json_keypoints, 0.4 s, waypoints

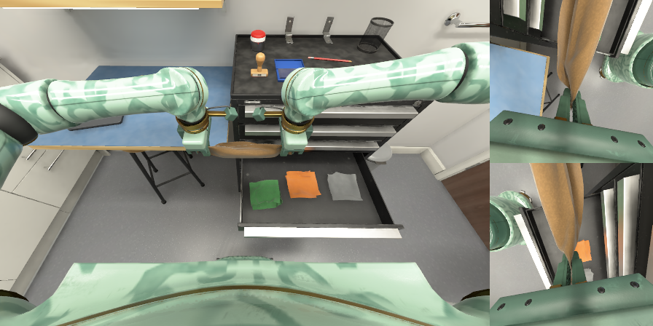R 447 -116 910, 9 -1 -100, 100 0 9, 5. L 447 114 911, 9 0 -100, -100 1 -9, 7. Base. Head 0 58. Camera 158 0 1304, 53 0 -85, 0 -100 0
{"right": {"points": [436.4, -115.2, 1029.4, 434.4, -116.1, 908.7, 459.3, -116.1, 910.9]}, "left": {"points": [436.7, 114.4, 1030.1, 434.0, 113.9, 909.4, 460.4, 113.6, 911.7]}, "base": [0.0, 0.0, 0.000], "head": [-0.001, 1.013]}

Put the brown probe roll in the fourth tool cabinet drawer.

{"right": {"points": [436.1, -115.6, 1029.5, 436.6, -116.4, 909.1, 456.5, -116.5, 910.9]}, "left": {"points": [436.5, 114.1, 1030.5, 433.8, 113.7, 909.8, 460.2, 113.4, 912.1]}, "base": [0.0, -8.3, 0.000]}
